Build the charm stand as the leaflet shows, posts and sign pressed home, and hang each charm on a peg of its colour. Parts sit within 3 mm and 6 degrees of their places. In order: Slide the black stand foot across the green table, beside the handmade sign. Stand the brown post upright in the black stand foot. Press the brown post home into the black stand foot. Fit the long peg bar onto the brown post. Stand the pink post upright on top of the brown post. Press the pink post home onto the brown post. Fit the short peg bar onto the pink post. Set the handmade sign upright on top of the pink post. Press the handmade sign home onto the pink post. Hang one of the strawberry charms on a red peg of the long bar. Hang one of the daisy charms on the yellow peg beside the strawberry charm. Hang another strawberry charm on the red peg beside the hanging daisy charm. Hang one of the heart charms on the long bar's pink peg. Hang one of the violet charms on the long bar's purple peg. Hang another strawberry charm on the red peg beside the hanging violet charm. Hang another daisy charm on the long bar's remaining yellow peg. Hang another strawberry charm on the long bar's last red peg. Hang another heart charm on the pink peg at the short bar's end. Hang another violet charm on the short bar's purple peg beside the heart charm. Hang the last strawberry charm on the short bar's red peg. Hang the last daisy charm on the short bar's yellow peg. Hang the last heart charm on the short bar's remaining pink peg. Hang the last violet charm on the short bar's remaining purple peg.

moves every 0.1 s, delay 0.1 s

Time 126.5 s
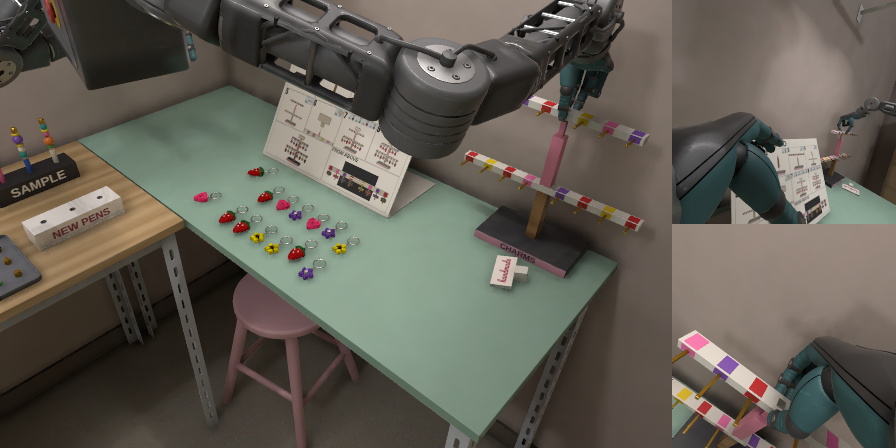C538 R601604463500600501565499576016t517527624i523559625m507558625r490543555e523561379 L429604547558552437418538456096t515512623i521394624m504394625r487393622e330592496

hold
hold
R500502500499498500500
R501503502499496501500
R502504503499495501500
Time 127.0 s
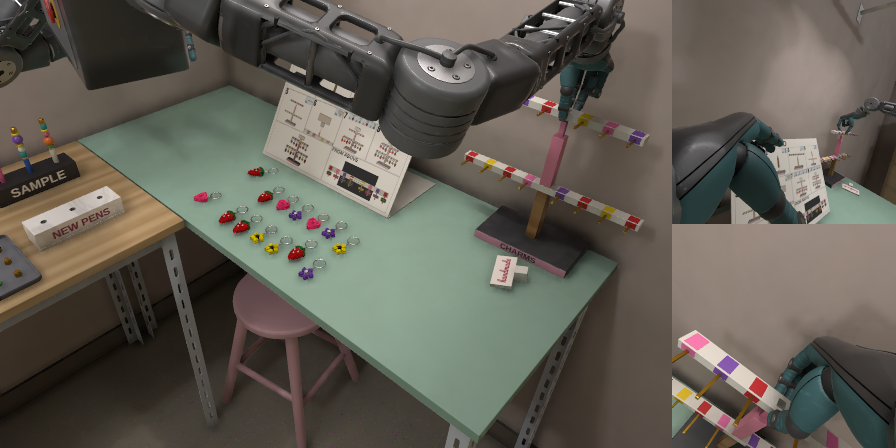C538 R601605463500600500564500577016t517527624i523559625m507558625r490543555e524561380 L429604547558552437418538456096t515512623i521394624m504394625r487393622e330592496

R502503503499495501500
R501503502
hold
R500502500
R500505499
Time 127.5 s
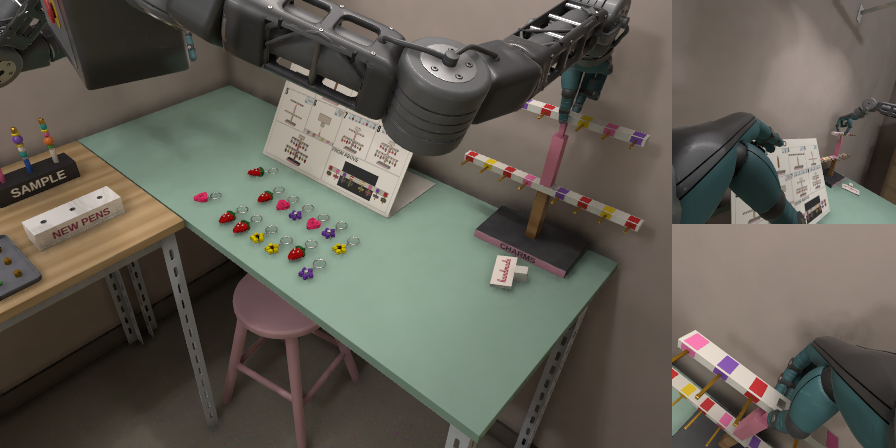C538 R601606465498600499560502580016t517527624i523559625m507558625r490543555e525562382 L429604547558552437418538456096t515512623i521394624m504394625r487393622e330592496

R500507500
R500507500t502522493
hold
hold
hold
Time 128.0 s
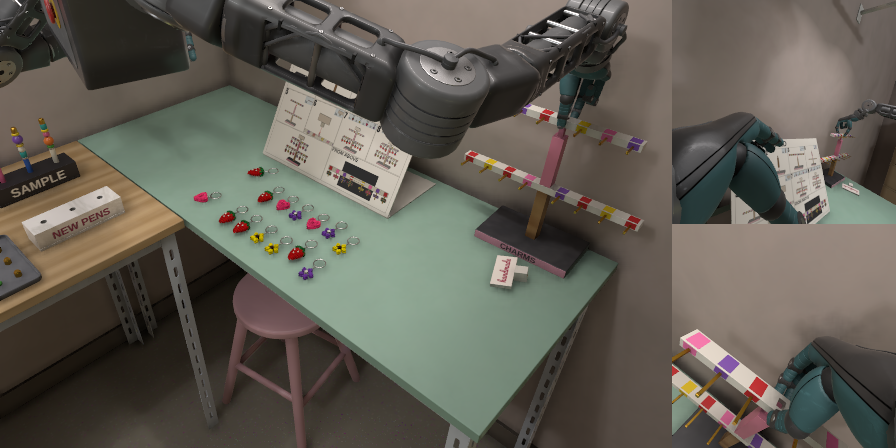C538 R601609464498600499560502580016t518527624i523559625m507558625r490543555e524563382 L429604547558552437418538456096t515512623i521394624m504394625r487393622e330592496

R500507500
R500513500
R500516500
R500511500t500517496i499492498m499491496
R500506500t500506499i500497499m500497499
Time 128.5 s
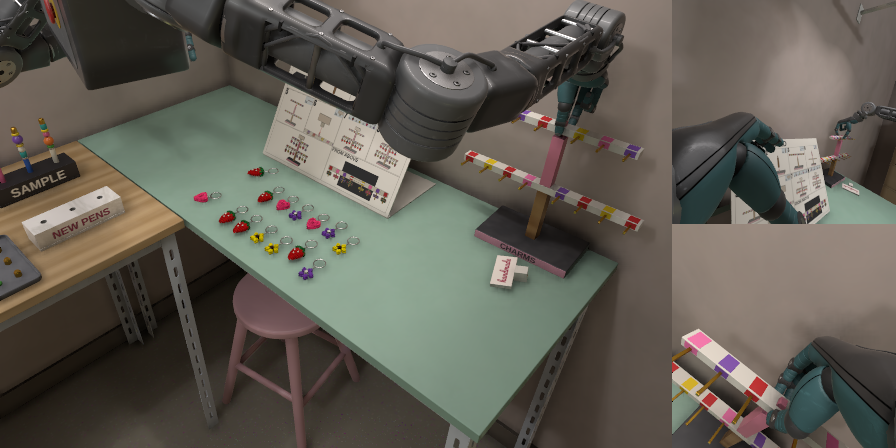C538 R601614464498600499560502580016t518527624i523559625m507557625r490543555e524565383 L429604547558552437418538456096t515512623i521394624m504394625r487393622e330592496

R500502500t500499500i500501500m500501500
Rt500497500i500504500m500503500
Rt500496499i500505500m500505500
Rt499489499i500514500m500518500r500498505
Rt498494500m500515501r500499505
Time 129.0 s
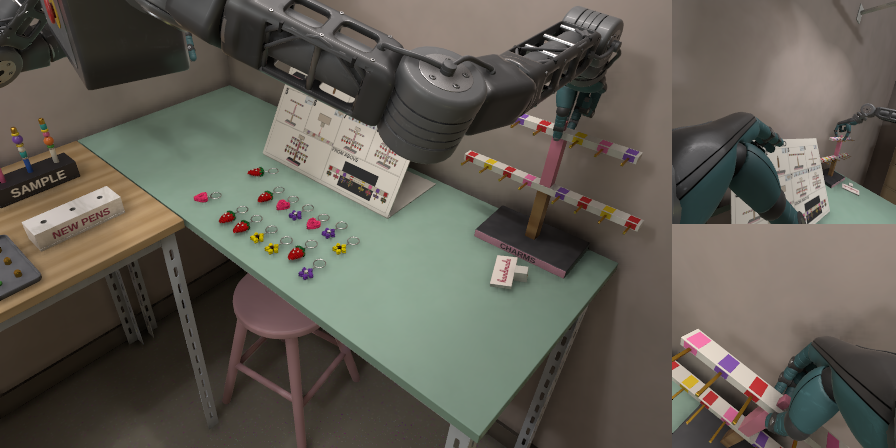C538 R601615464498600499560502580026t518522624i523564625m507562625r490543556e524565383 L429604547558552437418538456096t515512623i521394624m504394625r487393622e330592496

Rt498498500i501508500r500499505
Rr500499506
Rt499501500
Rm499500500
Rr500500502
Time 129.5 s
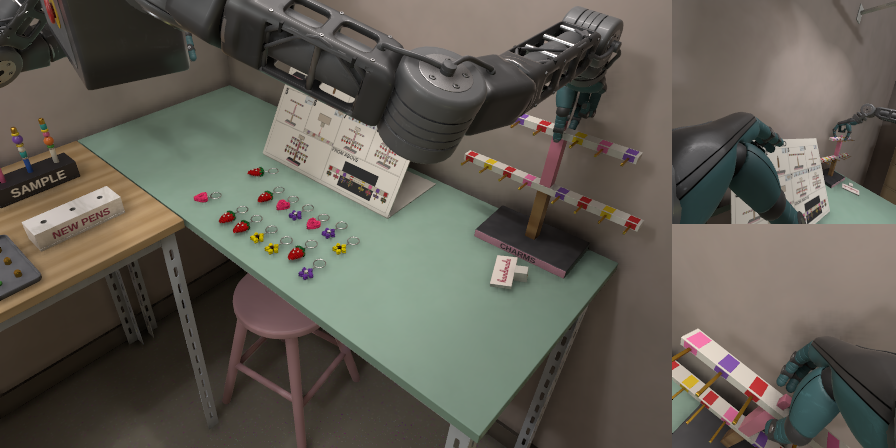C538 R601615464498600499560502580042t515518624i524575625m506575626r490540565e524565383 L429604547558552437418538456096t515512623i521394624m504394625r487393622e330592496

Ri500501500r500500501
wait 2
R500490500
R500481500
R501475500e503489498
R500479500
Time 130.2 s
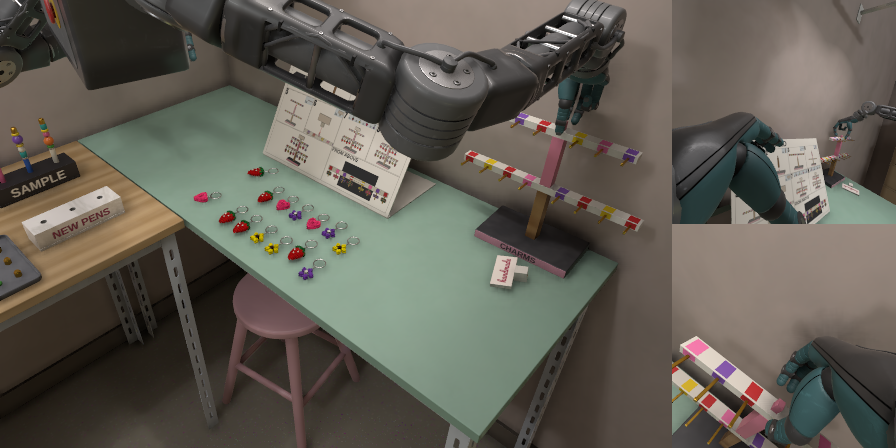C538 R601609464498600499560502580043t515518624i524575625m506575626r490540566e524563382 L429604547558552437418538456096t515512623i521394624m504394625r487393622e330592496

R500486500
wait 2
R500500500
hold
Ri500501501m500499499
Rt499493501i498509502m500490495
Rt499482501i495520501m499477480
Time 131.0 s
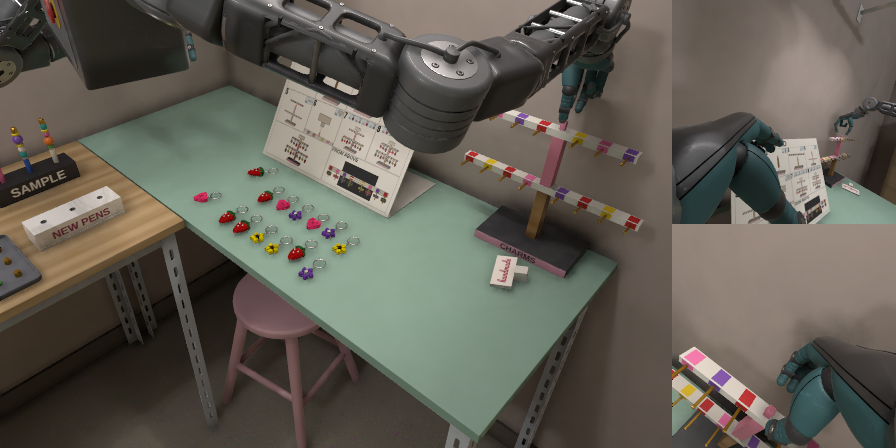C538 R601605464498600499560502580043t515518624i524577626m506574625r490540566e525561382 L429604547558552437418538456096t515512623i521394624m504394625r487393622e330592496

Rt500475500i493524499m500472462
Rt501478498i494519497m501481458
Rm501494474
Rm500499490
Rm500500496
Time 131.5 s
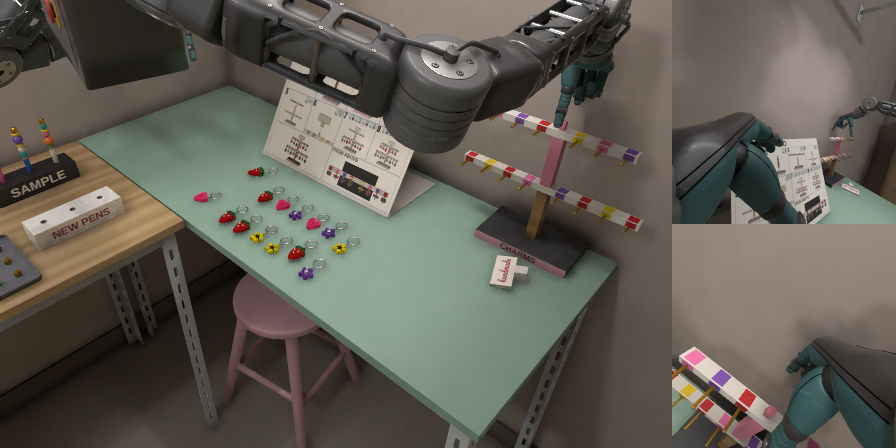C538 R601605465498600499560502580070t515489623i516605624m506544577r490540566e525561382 L429604547558552437418538456096t515512623i521394624m504394625r487393622e330592496

Rt500499500
R495497497t499511501i499489501
R486493491
R475487484t500514501i500486500
R466483478i500488500
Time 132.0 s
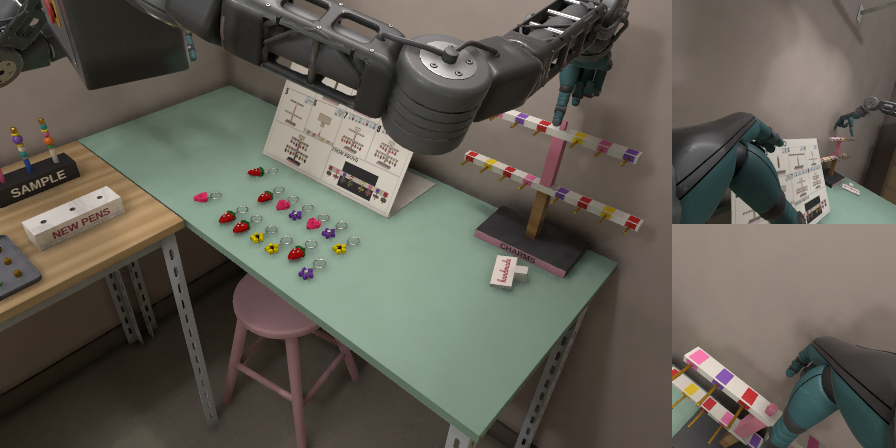C538 R598603462499600499560502580057t514497624i515594625m506544574r490540566e522559376 L429604547558552437418538456096t515512623i521394624m504394625r487393622e330592496

R461480475i500487500
R459478474t500503498i500488500
R458478474t500509499i500495500
R458479474t500511500i500496500
R463481477t500501500i500499500
